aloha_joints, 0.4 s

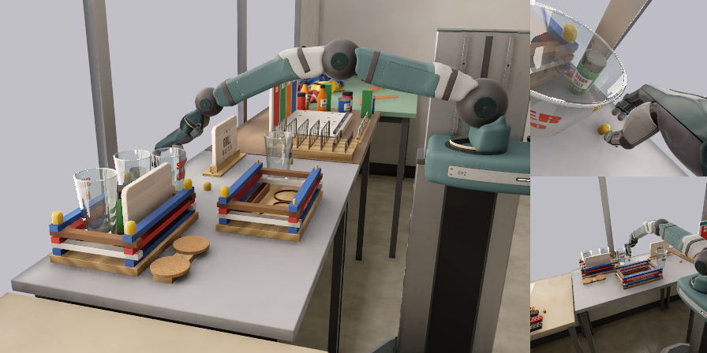R joints 85 68 47 27 0, 145 -775 853, 0 0 -100, 9 -100 0, 31, tips 15 24 124, 24 70 125, 7 70 125. Torso joints 608. Base. Camera 1359 -103 1312, -90 -29 -32, -31 95 1
[1.481, 1.195, 0.824, 0.475, 0.002, 0.33, 0.015, 0.024, 0.124, 0.024, 0.070, 0.125, 0.007, 0.070, 0.125, 0.608, 0.000, 0.000, 0.000]

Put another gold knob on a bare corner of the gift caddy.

[1.482, 1.253, 0.804, 0.437, 0.001, 0.27, 0.015, 0.029, 0.124, 0.024, 0.065, 0.125, 0.007, 0.066, 0.125, 0.608, 0.000, 0.000, -0.001]
